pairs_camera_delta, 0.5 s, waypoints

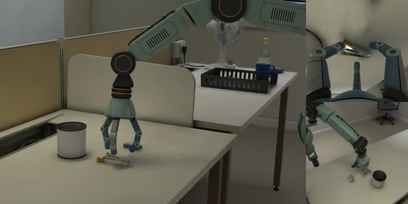R -104 136 1454, -7 99 8, 75 11 -65, 69, tips 0 -43 147, 37 21 147, -37 21 147. Camera 511, 2 -97 -23

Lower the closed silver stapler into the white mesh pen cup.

position x=-34 y=-8 z=+0 rotation rx=+24.7 ry=-6.2 rz=+19.4 grip=+8 thumb thumb_x=+0 thumb_y=-3 thumb_z=+0 index index_x=+4 index_y=+2 index_z=+0 middle middle_x=-4 middle_y=+2 middle_z=+0
